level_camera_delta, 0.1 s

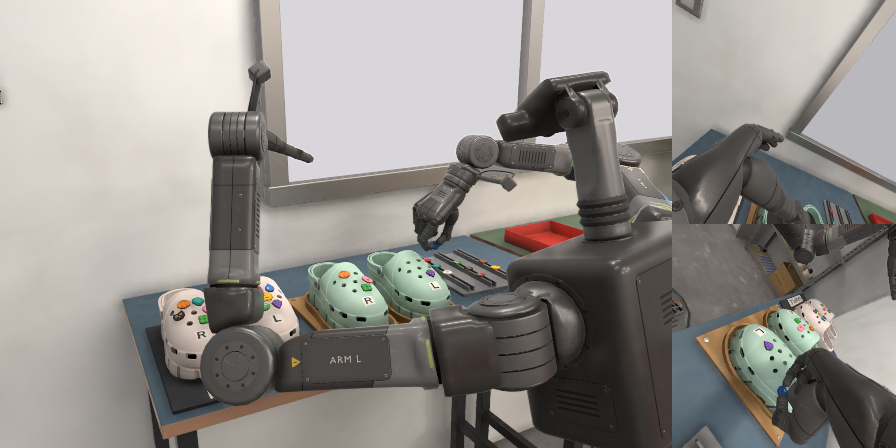R 196 384 1145, -11 96 24, -78 7 -63, 4, tips 17 32 106, 18 60 108, 7 44 67, -10 41 59, -21 40 53. L -100 150 991, 58 38 72, 77 3 -64, 96, tips 15 12 123, 21 -106 124, 4 -106 125, -13 -107 122, -28 -104 102. Base. Camera 509, -1 27 96, 100 3 0

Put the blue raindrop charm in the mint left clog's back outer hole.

R486495477503479500496t500502499i501496498m500500500r500500501l501500500 L500500500
